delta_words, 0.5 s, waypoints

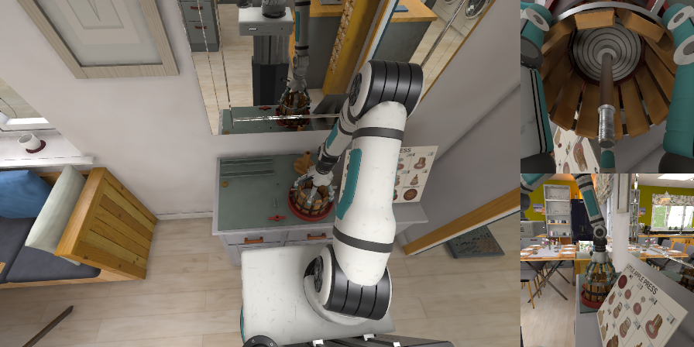R 251 873 503, 0 100 0, 44 0 90, 156, tips 0 -87 147, 83 -27 146, 52 69 147, -49 69 147, -81 -27 147. Base. Camera 1017, 0 83 55, 100 0 0

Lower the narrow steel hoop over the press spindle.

R up 6 ccw 1 open 2t500495499i504499499m502503499r498504500l495499500 B500500500
